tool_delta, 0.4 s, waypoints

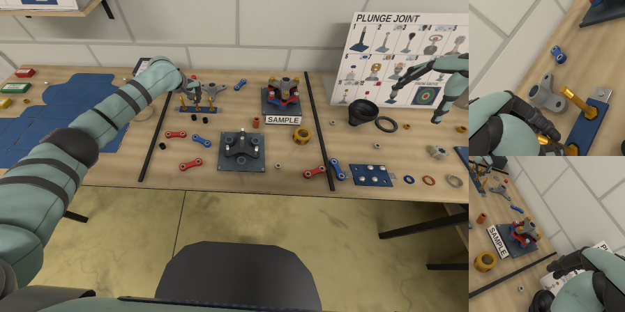R 363 265 288, 0 100 0, -29 0 96, 81, tips 13 -10 103, 18 89 104, 3 90 105. L -148 495 544, 0 100 0, -39 0 -92, 3, tips 13 -31 104, 18 -46 105, 3 -48 105. Base. Camera 543, -1 86 52, 100 1 0

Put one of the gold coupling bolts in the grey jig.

R501500500t500500500i500500500m500500500 L509507475499499498497t500496499i500501500m500501500 B500499500
